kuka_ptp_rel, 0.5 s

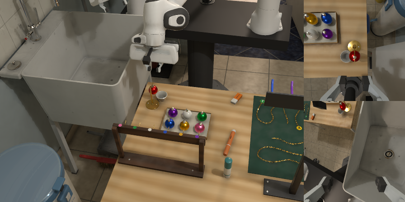R joints 55 -46 -55 157 -24 39 -173, 466 -293 286, 23 39 -89, 30 -90 -31, 80. L joints 25 40 10 89 -30 38 56, 701 -42 151, 35 1 -94, 4 -100 0, 28. Camera 1678 375 1041, -64 -29 -71, -32 94 -10

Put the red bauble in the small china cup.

L: PTP_REL {A1 0.76, A2 6.80, A3 -1.71, A4 -6.50, A5 -0.40, A6 -0.81, A7 0.79}
